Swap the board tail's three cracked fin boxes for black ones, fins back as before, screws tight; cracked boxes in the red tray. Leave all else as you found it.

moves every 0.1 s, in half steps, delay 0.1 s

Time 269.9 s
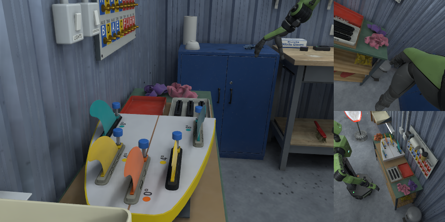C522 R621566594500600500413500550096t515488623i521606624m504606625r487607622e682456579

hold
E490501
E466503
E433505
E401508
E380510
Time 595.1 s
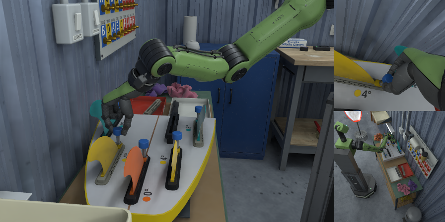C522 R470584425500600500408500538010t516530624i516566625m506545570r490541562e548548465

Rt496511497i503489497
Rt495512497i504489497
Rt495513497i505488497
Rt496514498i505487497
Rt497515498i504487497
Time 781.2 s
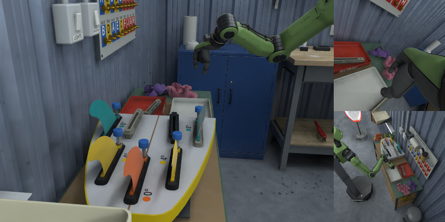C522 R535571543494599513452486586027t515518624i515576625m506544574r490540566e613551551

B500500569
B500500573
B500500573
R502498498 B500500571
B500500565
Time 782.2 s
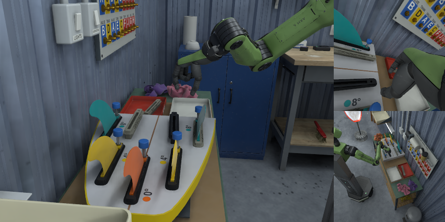C522 R516570472489599509419486557027t515518624i515576625m506544574r490540566e583551511

hold
hold
hold
hold
R515504493501492503500
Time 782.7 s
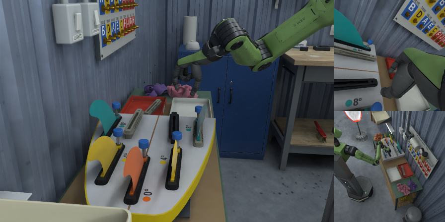C522 R516571473489599509419486557027t515518624i515576625m506544574r490540566e583551511

R533510486501482503500
R549518484500484500500
R555522484498492495500
R542528490496504492500
R520532499495514490500
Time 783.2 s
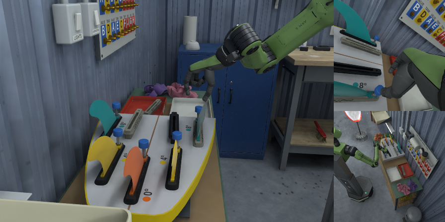C522 R526575470489599507414487550027t515518624i515576625m506544574r490540566e588553515

R504534499495518490500
R500532500495516492500
R500528500496514494500
R499524502497512497500
R500514500496508499500
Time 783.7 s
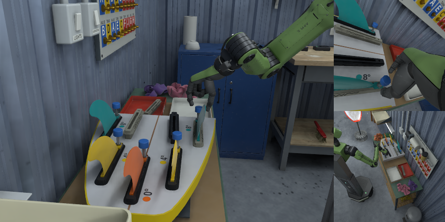C522 R528583470497600504421495562027t515518624i515576625m506544574r490540566e590557511

hold
R500500500500500500500
hold
Rt500505500i500496500
Rt500506500
Ri500496500
Rt500505500i500496500
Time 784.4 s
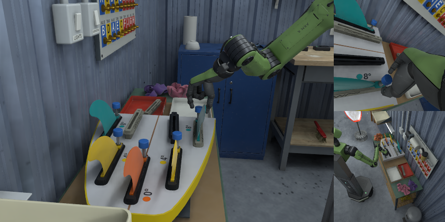C522 R528584470498600503423496564022t515521624i515573625m506544574r490540566e590558510

Rt500504500i500496500
Rt500504500i500496500
Rt500504500i500496500
Rt500504500i500496500
Rt499500500i500496500
